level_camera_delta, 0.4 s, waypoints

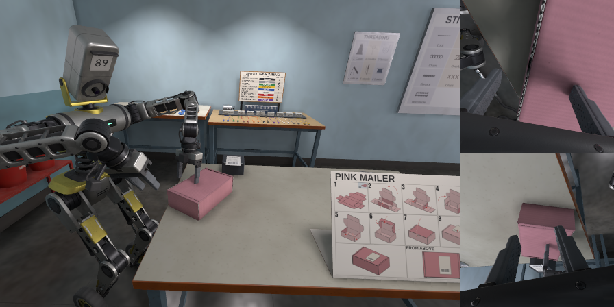R -231 330 525, 33 85 40, -93 23 28, 44. L -169 450 788, -6 98 -16, 85 -4 -53, 86. Base. Camera 541, 1 39 92, 100 -4 0

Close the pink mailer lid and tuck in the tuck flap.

R535503518499449471500 L504466514500497501470 B500500500
